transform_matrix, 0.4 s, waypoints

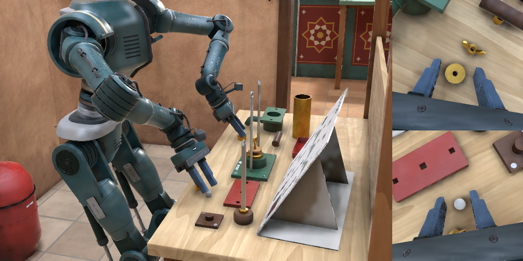R 400 -218 36, 55 -15 -82, -27 -96 0, 36. L 403 209 35, 56 14 -81, 25 -97 1, 50. Base. Camera 743 -1390 681, -28 89 -37, 96 29 -3
right matrix: 0.788 -0.267 0.554 0.400 -0.221 -0.964 -0.150 -0.218 0.574 -0.005 -0.819 0.036; gripper: 0.036
left matrix: 0.787 0.251 0.563 0.403 0.209 -0.968 0.139 0.209 0.580 0.008 -0.814 0.035; gripper: 0.050
base: 0.000 0.000 0.000

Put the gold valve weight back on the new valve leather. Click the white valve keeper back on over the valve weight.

right matrix: 0.788 -0.268 0.554 0.400 -0.222 -0.964 -0.150 -0.219 0.574 -0.005 -0.819 0.018
left matrix: 0.789 0.251 0.561 0.403 0.204 -0.968 0.146 0.209 0.580 0.000 -0.815 0.017
